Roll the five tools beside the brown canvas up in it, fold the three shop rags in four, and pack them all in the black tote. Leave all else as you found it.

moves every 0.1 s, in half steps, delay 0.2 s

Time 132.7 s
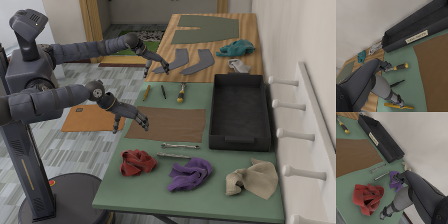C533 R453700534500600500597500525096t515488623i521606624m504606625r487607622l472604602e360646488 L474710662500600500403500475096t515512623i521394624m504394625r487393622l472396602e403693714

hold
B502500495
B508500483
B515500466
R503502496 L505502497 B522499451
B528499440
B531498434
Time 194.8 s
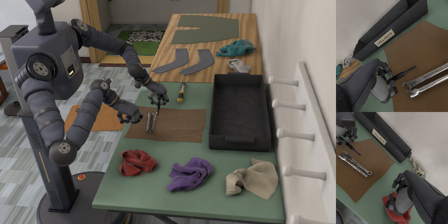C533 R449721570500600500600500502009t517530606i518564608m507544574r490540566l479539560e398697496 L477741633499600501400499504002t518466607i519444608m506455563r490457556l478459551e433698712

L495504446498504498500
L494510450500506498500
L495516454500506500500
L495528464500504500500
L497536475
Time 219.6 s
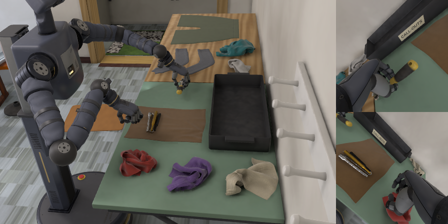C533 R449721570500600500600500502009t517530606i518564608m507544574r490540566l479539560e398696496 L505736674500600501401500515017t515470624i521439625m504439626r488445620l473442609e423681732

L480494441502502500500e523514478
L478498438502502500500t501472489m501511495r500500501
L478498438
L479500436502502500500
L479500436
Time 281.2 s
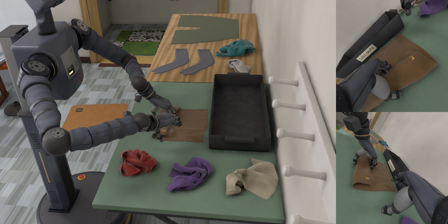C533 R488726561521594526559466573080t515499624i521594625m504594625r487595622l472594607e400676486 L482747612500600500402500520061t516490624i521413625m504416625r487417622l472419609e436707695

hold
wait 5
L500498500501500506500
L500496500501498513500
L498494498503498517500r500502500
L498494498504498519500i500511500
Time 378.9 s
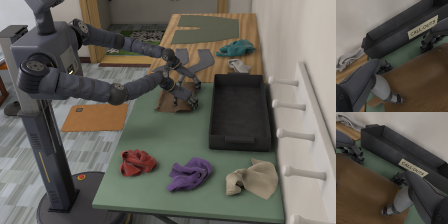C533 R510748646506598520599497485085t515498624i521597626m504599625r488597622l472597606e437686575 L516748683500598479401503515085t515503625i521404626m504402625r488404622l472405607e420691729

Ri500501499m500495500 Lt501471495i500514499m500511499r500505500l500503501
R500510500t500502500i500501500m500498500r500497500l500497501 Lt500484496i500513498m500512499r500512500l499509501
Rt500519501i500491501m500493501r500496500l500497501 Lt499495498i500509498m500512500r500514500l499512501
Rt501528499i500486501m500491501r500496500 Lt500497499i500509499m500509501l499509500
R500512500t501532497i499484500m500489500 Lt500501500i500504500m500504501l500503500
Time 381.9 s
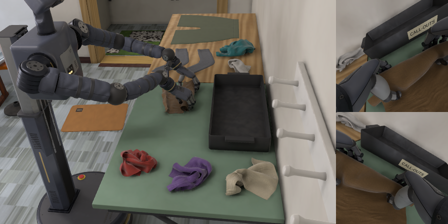C533 R510747647506598520599497485023t516532622i521570625m504568624r488570622l472569609e437686576 L516748682500598479401503515065t516494624i521415625m504413624r488412622l472413609e420691729

Rt500485501i500511501m500512501r500511500l501512500 Lt502461492i499517498m500509499
Rt500487501i500510501m500512501r500511500l501512499 L500512500t502465490i499518497m500513498r500505500l500503500
Rt500491500m500511501r500511501l500508499 L498512500t501481495i500515498m500510499r499508500l500507500
R502510498t499494500m499510501r500508501 L500514500t500495499i500509499m500505500r499511500l500509500
Rt499495500m499508501r500506501 Lt499499501i500507500m500503501r500509500l500508500
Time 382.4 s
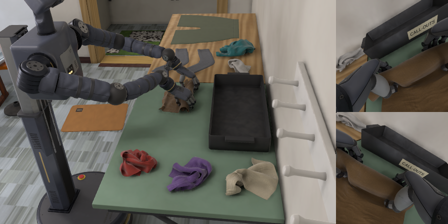C533 R510748647506598520599497485047t516516624i521580626m504576624r488578621l473580610e437686576 L516748682500598479401503515028t517467621i521426624m504423624r488419621l473418609e420691729

Rt499501500i500498499m499502501r500502501l500498500 Lt499500501i500506500
Rt500510499i500497499m500499500r500496500l500495500 Lt499502501i500503500m500500501r500502500l500502500
R502512498t501524497i500491499m500495500 Lt499507501i500498500m500497501r500496500l500496500
Rt503535492i500484498m500491499r499495500 Lt499513501i500494500m500495501r500493500l500493500
Ri500485498m500490499r499494500l500496500 Lt499513501i500494500m500494501r500492501l500493500
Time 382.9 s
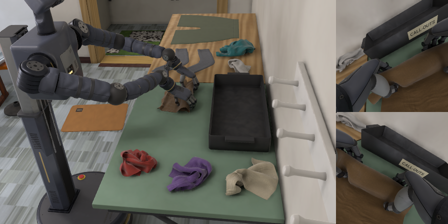C533 R510748647506598520599497485052t515514624i521580625m504582625r488581621l472581609e437686576 L516748682500598479401504515029t516471623i521428625m504427625r488429621l472427609e420691729

Rt501511497i500490498m500492499r499491500l500493500 Lt499512500i500496500m500494501r500493501
R500512498t500500501i500493499m500496500r500489500l500492500 Lt498509500m500494501r500495500
Rt499496502i500494500m500498501 Lt498507500i500499500r500495500
R500514500t499496502i499495500l500497500 L500514500t499501500i500502500m500499501r499500500l500503500
Rt499496501i499497500m500500501r500497500l500500501 Lt500491500i500504500m500501501r500506500l500506500
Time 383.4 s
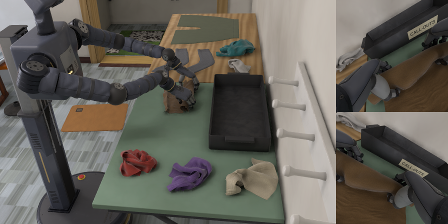C533 R510748647506598520599497485021t516536621i521573625m504571624r488574621l472573609e437686576 L516748682500598479401503515049t516485624i521420625m504423625r488422621l472419609e420691729

Rt500491501i500501500m500504501r500502501l500504501 L498512500t501476496i500511499m500505500r500507500l500505500
Rt500487501i500504500m500506501r500505500l500508500 Lt503463490i499518497m500509498
Rt500488501i500505500m500506501r500506500 Li499518496m500510498r500505500l500503500
Rm500507501r500506501 Lt501481495i500513498m500507499r500506500l500502500
R502512500i500501500r499506501 Lt500492498i500507499r500507500
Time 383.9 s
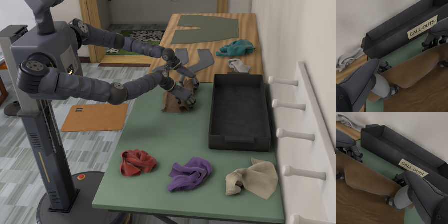C533 R510748647506598520599497485036t516522624i521575625m504572624r488573621l472576609e437686576 L516748682500598479401503515030t517472623i521427625m504427624r488425621l472423609e420691729

Rt499497501m500507502 Lt499497500i500505500m500503501l500501500
Rt499500501i500498500m500502502r499502501l501498500 Lt499498500r500503500
Rt500508499i500496500m500500501r500497501l501495500 Lt499499500i500504500m500502500r500501500
Rt501519496i500490499m500497500r500495501 Lt499504501i500501500m500499500r500498500l500499500
Rt502528492i500486497m500494499r500495500l500496500 Lt499508501i500498500m500497500r500495500
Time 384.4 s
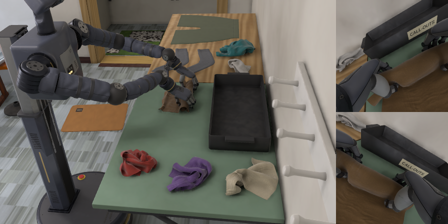C533 R510748647506598520599497485043t515518625i521577625m504575624r487576621l472578609e437686576 L516748682500598479401503515027t517471623i521429625m504430625r488431621l473425609e420691729

R500512500t501518495i500489498m500494499r500494500l500496500 Lt499508501r500494501
Rt501508499i499492499m500496500r500494500l500496500 Lt498505500m500496501r500494501
Rt500501500i499494499m500499500r500494500l500497500 Lt498499500i500503500m500500501r500499501l500502500
R500514500t500499501i500496500r500497500l500499500 Lt499489498i500505499m500501500r500502500l500504500
Rt500495502i500498500m500501501r500499500l500502500 Lt501474494i500513498m500505499
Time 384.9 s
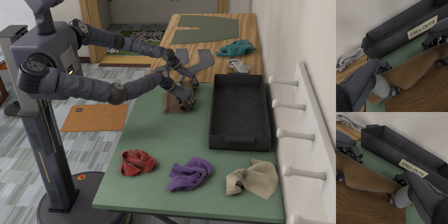C533 R510747647506598520599497485021t515534622i521571625m504569624r488571621l473571609e437686576 L516748682500598479401503515040t516481624i521425625m504427624r488428621l473424609e420691729

Rt500491502i500499500m500502501r500502500l500503500 L500512502t503462487i500520495m500509498
Rt500495501i500497500m500500501r500499501l500501500 Lt503462485i499521494m500510497r499503500l500503500
Rt500504500m500501501r500496501l500496500 Lt503466486i499518495m500511498r499505500l500502500
Rt500512498i500493499m500499500 Lt502472489i499516496m500509498l500502500
Rt501519495i499490498m500497499 Lt501478493i500515497m500506499r500503500l500502500
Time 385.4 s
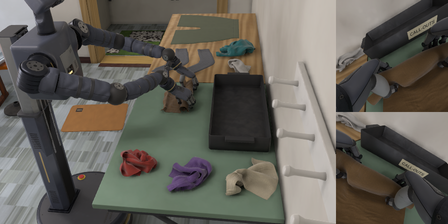C533 R510748647506598520599497485031t516525624i521572626m504569624r488570621l473572609e437686576 L516748682500598479401503515025t516470623i521430625m504430624r488430621l473428609e420691729

Rt501520494i499488497m500496499r500496500l500498500 Lt501483494i500513497r500503500l500501500
Rt503529489i499482495m500493498 Lt500488496i500511498m500504499r500503500
Rt504534485i499478494m500492498 Lt499490498i500510499m500503500r500503500
L500514502t499494499i500508499m500502500
Rt502522491i500485496r500496499l500498500 Lt498498500i500505500m500501500
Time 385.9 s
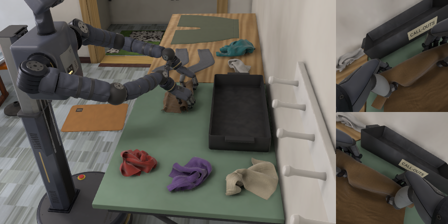C533 R510747647506598520599497485022t515532623i521572626m504565624r488567622l472567609e437686576 L516747682500598479401503515021t517467623i521430625m504433625r487435621l473429609e420690729

Rt501515495i500488497m500495498r500496499 Lt499497499i500505499
R500514500t501509498i500491498m500496499
Rt500504500i500494499m500498500r500497499 Lt499495499m500502500
R500512500t500499501i500497499m500499500r500498499 L498512500
Rl500499500
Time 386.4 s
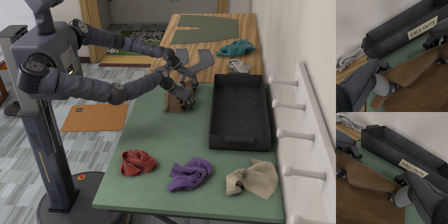C533 R510747647506598520599497485013t516539621i521567625m504566625r488568622l472565609e437686575 L516747683500598479401503515024t517470624i521430625m504433625r487436622l473429609e420691729

Rr500499500
Ri500496500
Rt500504499m500499500
Rt500506499i500495500
Rt500505499i500495499
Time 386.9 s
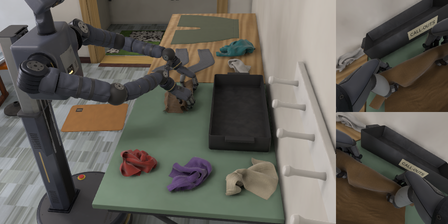C533 R510747647505598520599498485017t516535623i521567625m504566625r488568621l472564609e437686575 L516747682500598479401503515024t516471624i521430625m504433625r487436622l473429609e420691729

Rt500503499i500496499l500499500
R500512500m500498500
hold
Rt500505499i500495499
Rt500506499r500499500
Rt500507498i500494498
Rt500508498m500498500
Rt500504499i500496499m500499500
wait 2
Rt500505499
Rt500507498i499495499m500498499
Rt500508498i499494499
Rt501509498
Rt500504499i500496499m500499500
hold
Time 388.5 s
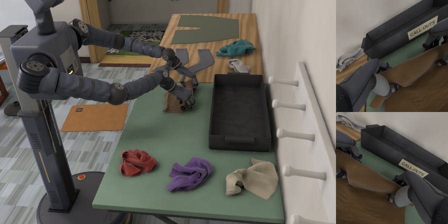C533 R510747647506598520599498485017t516534624i521567625m504565625r488567621l472563609e437686575 L516747682500598479401503515024t516471624i521430625m504433625r487436621l473429609e420691729

hold
R498508500 L498510500
R498504500t500506498i500495499m500498500 L498506500
R500498500t500507498i500494499 L498500500
R500494500t500508498 L498496502
R500488500t501509497i500494498m500497499 L498490502502500502500
R498486498t501510497i499493498r500498500l500499500 L500486500
R500486498t501509497m500497499 L502484500t499495499i500505499r500501500
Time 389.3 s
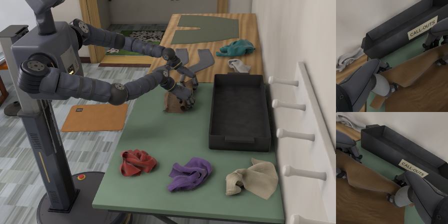C533 R510747647505598520599498485015t515536623i521566625m504565625r488567622l472563609e437686575 L516747682499598479401502515023t516470624i521431625m504433625r487436622l473429609e420690730

R500484500t501509497i500495499r500498500 L502482500500500500500t500494498i500505499m501502499
R500482500t501509497i500494499m500498500r500498499 L500482500t500493498i500505499r501502500
R498482498t501510497r500498499l500499500 L500482500t500492498i499505499m500503499
R498484500t501511496i500493498m500497499 L498482500500500500500t500491498i499505499
R498486500t501512496i499491498m500497499l500498500 L500480500t500491498i500505499m500503499
